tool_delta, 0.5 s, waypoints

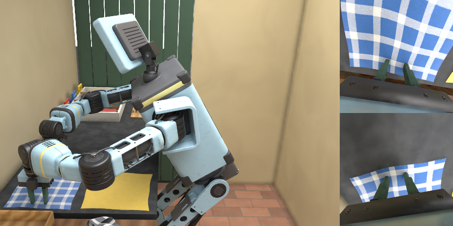R -466 755 1194, 1 100 0, 100 -1 0, 39. L -467 755 1004, 0 100 0, 100 0 -1, 38. Base. Camera 1569, 1 36 93, 100 -3 0

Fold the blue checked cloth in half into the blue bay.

R500500503500500500490 L500500503499500500490 B500500500
